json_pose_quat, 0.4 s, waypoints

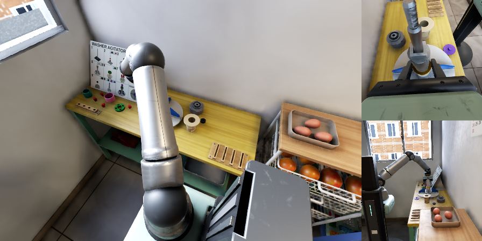R 309 -445 113, -71 1 -70, 0 100 1, 49. Camera -37 80 712, 25 -58 -77, -92 -40 0
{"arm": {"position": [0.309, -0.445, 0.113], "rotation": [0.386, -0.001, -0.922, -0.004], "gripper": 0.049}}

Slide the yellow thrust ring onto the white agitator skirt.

{"arm": {"position": [0.309, -0.445, 0.112], "rotation": [0.383, 0.000, -0.924, -0.004], "gripper": 0.068}}
